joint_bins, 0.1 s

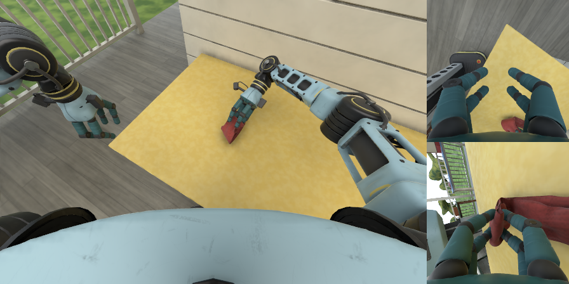R joints 68 22 -80 49 -54 100 -112, 459 -82 863, -62 55 -56, 41 -38 -83, 2, tips 19 -8 132, 19 10 132, -19 8 131, -19 -13 133. L joints 110 83 -103 129 -84 94 46, 362 308 971, 0 0 -100, 100 0 0, 32, tips 18 25 131, 19 -24 131, -19 -24 131, -19 24 131. Torso joints 662. Base. Head 0 62. Camera 117 1 1343, 47 0 -88, 0 -100 0

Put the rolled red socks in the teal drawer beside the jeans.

129 131 127 134 125 124 130 0 128 128 128 128 128 128 128 128 128 128 128 128 128 128 128 128 128 128 128 75 128 128 128 128 128 128 128 128 128 128 128 128 128 128 128 128 128 128
